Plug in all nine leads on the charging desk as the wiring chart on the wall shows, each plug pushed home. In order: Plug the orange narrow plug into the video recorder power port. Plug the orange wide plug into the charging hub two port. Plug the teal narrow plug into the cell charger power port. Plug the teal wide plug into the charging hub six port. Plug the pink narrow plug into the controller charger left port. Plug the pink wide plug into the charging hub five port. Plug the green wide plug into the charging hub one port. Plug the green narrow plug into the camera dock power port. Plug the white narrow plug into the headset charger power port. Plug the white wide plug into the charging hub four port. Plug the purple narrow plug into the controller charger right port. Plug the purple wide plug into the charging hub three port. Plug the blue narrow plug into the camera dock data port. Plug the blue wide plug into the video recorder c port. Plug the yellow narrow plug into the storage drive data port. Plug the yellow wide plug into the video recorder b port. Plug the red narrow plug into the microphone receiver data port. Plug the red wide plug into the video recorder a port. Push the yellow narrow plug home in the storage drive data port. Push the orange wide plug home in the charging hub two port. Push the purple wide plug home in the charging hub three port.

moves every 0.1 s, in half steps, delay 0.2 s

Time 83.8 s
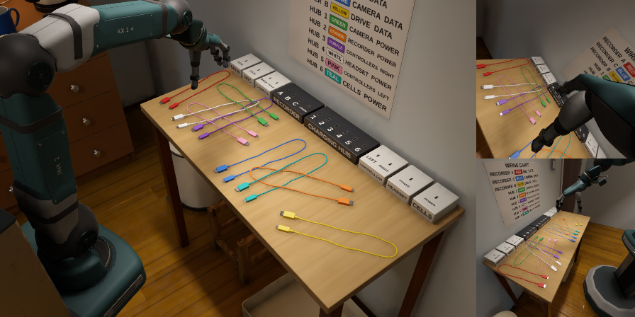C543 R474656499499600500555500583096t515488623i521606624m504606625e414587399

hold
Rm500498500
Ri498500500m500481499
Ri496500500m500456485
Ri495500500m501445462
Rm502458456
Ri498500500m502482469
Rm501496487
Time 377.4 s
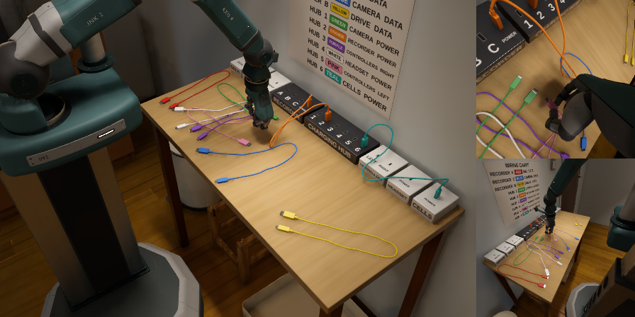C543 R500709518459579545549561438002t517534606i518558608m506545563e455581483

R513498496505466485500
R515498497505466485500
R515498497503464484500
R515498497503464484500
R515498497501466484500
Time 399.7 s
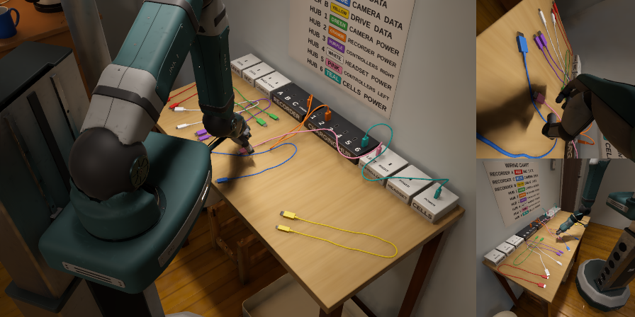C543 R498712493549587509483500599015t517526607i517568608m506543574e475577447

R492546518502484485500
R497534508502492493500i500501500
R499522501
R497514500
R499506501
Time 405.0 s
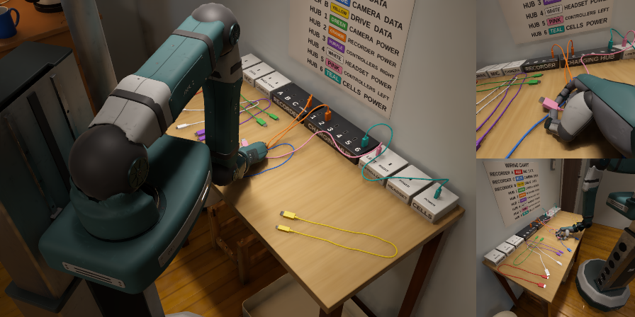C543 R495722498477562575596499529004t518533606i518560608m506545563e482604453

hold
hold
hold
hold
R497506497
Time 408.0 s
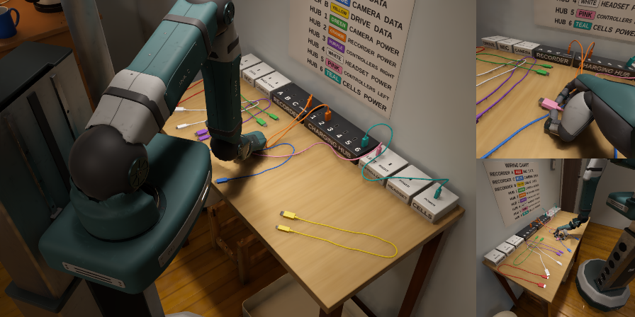C543 R494723499475582551589500545004t518533605i518561606m506544565e481595452

R499506499531518513500
R500506497531516513500
R500506497521510508500
hold
R499506496503502503500
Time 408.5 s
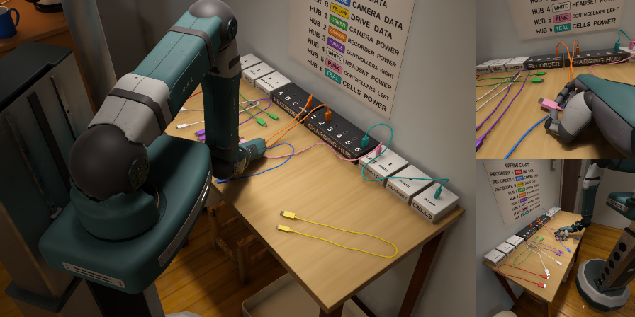C543 R494722500476563574595499531005t517533606i519561607m506545563e481604453

hold
Ri501495499
R499504499t500503499i500497499m501500501
R499500499t500497501i499502500m501498504
R499498499t500494501i499507500m500499509
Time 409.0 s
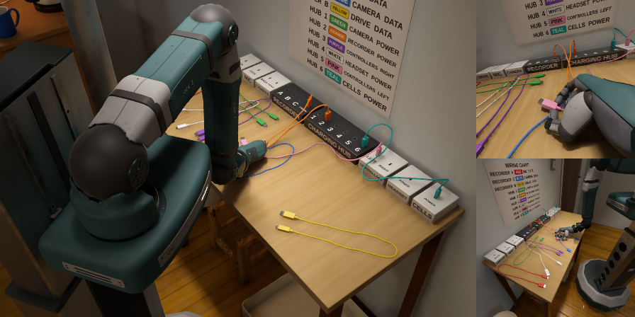C543 R494722500477562575595499530005t518533606i519561607m506545563e482604454

Rt500492500i499508500m500500506
R499492501t500493500m500501508
R499480501t500497500m500501507
R489464497
R478454491501498501500m500500501
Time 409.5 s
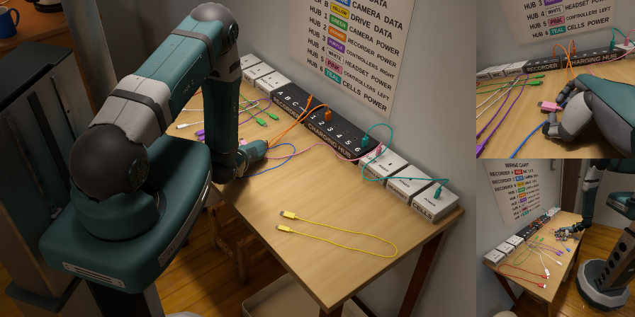C543 R494721500477562575595500530017t517525606i517569607m506543573e481602453

R479466492m500500499
R490486498500498500500m500500498
hold
hold
hold
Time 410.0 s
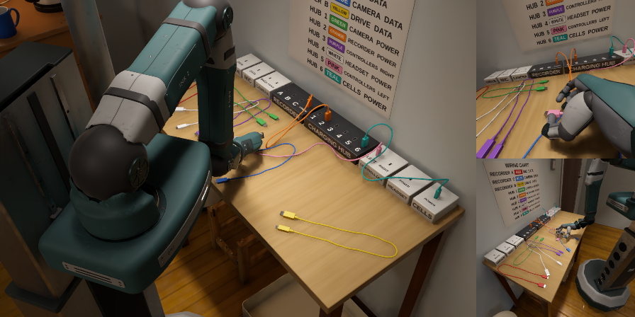C543 R491713498475561575595500531017t517525607i517570607m506544575e479595453

hold
R507512507490496495500t500501499
R512524516479492492500t500504498i500496499m500500499
R512530516479490492500t500502500i500499500m500499500
R511528512483492494500t500505499i501495499m500500498
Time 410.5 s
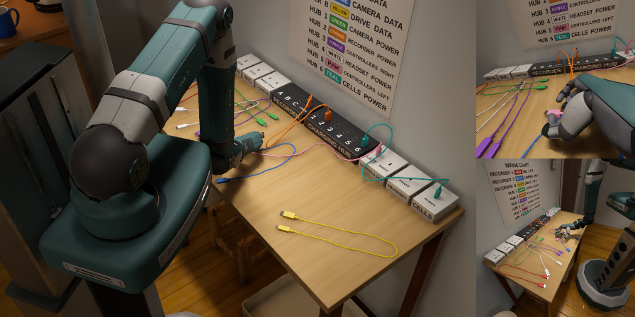C543 R492716500475567570594500534016t517526606i517569607m506544574e480595452

R508524506489496497500t500499501i500501501m500500501
R504520502t500501500i500497500m500500499
R501514499t500498501i500501501m500500501
R500510500
Rm500500502
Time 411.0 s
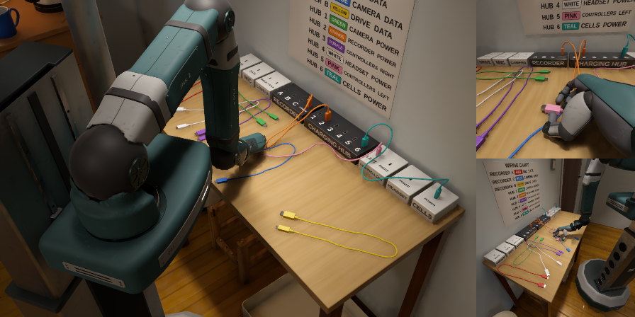C543 R493722501474573563593500538012t518528606i517566607m506543573e480598453

R500506500
Rt499498501
Rt498498501m500501502
Ri499500500
Rt499503501i500495500m500501501
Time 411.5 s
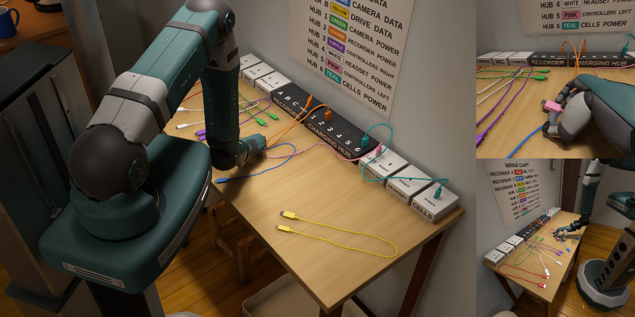C543 R493722501474573563593500538012t518528606i518567608m506543574e480598453

R499506501
R498506504
Rt499499500i501495500
Rt499498500i501495500
Ri501495500
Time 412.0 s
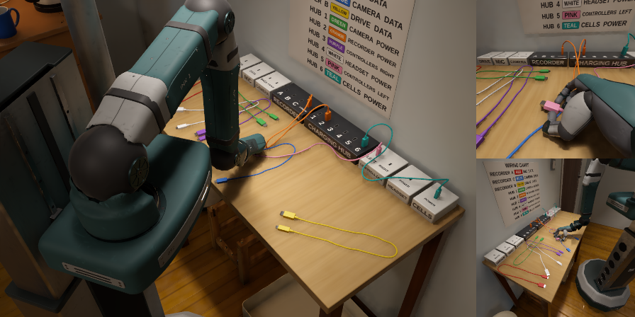C543 R493722502474573563593500538009t518529606i518562608m506544574e480598453

Ri500495500
Rt499501501i500499500
R499506501503500500500t499504500i500497498m500500499
R499506501511504503500t500506499i501495497m500500497
R499508501517508506500t500506498
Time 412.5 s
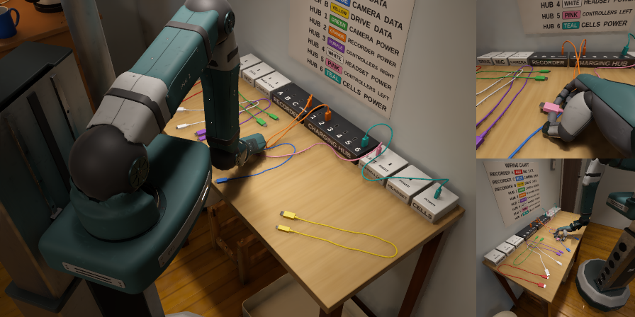C543 R493722502474573563593500538007t518528606i518558608m506544574e480598453

R500508500521510508500t499506498i501494497m500500497
R500508500520510506500m500500497
R497508500513506505500i501493497m500500497
R497508500t499505497m500500497
hold
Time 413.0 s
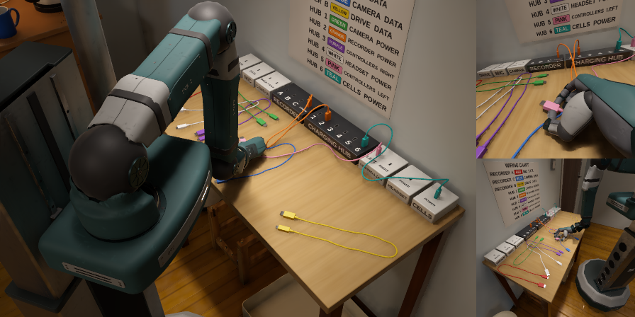C543 R494722502476562575595499532005t519531607i518558608m506545570e481604454

hold
R494506500487496498500t499505498m500500498
R496506501475490493500t499503498i501496498m501499500
R496506501471486492500t499500499i500503499m500500502
R496504501471484489500t498498500i499506500m500498505
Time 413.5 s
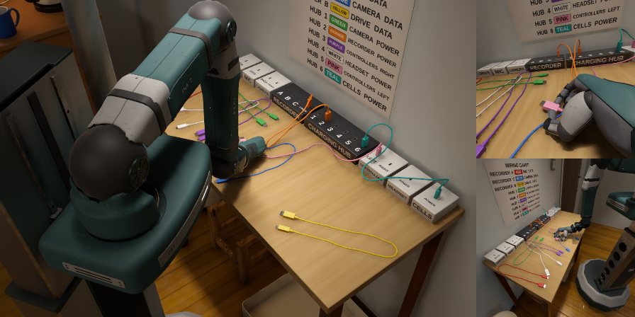C543 R494722502475569568594499535005t520531607i518558608m506546568e481601453

R497504500472482487500i499506500m500498505
R497502500475482488500t497498500i499505501m500499504
R496504501483488494500t496498500i499505502
R496504504493494498500t496498500
Rt496499500
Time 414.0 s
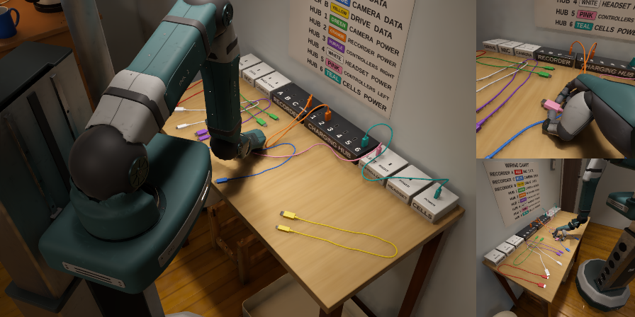C543 R494723502474584548588500548009t519530606i518564607m506544574e479593452

R497506503
Rt499500500i500499500m500500499
Rt500503499i500497499m500500497
Rt500504499i500496498
Rt500505499i500496499m500500497
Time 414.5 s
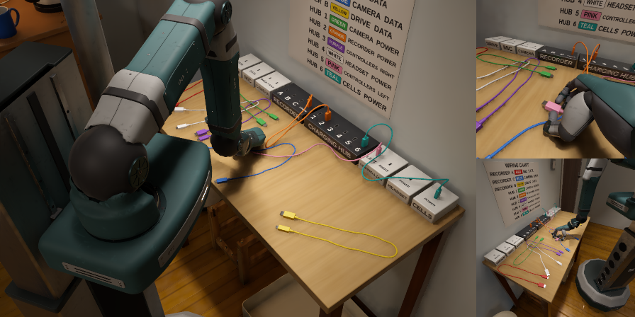C543 R493723502474584547587500549009t518530605i518564607m506544573e479593452

Rt500505499i500496499m500500497
Rm500500497
Rm500500497
Rt500504499i501496499m500500497
Rm500500497
